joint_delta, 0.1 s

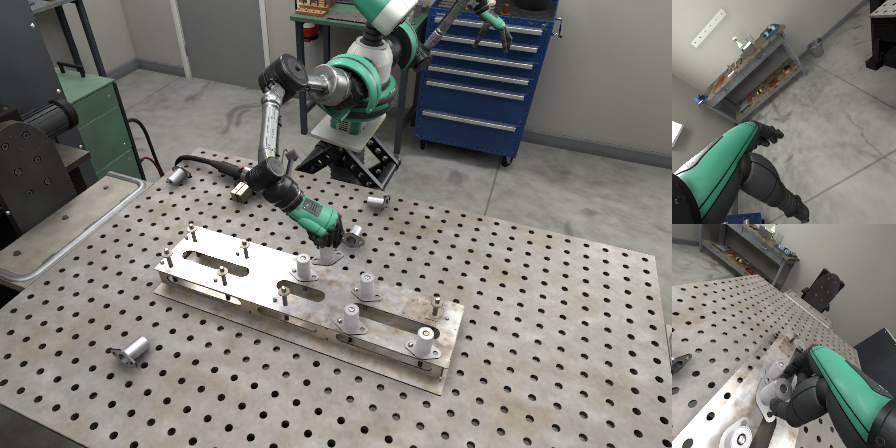R joints 36 124 -75 60 0 73 97, 210 -732 194, 5 12 -99, 99 12 6, 16, tips 16 25 124, 16 67 126, 7 45 63, -10 43 56, -22 42 51. L joints 14 58 45 118 70 -112 4, 368 468 260, 0 0 -100, -100 0 0, 96, tips 15 12 123, 21 -106 124, 4 -106 125, -13 -107 122, -28 -104 102. Torso joints 244. Base. Camera 541 -1453 916, -30 70 -64, 92 39 0

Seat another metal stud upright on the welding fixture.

R494513474492517451551485t502517496i502483495m500500500r500499500l500500500
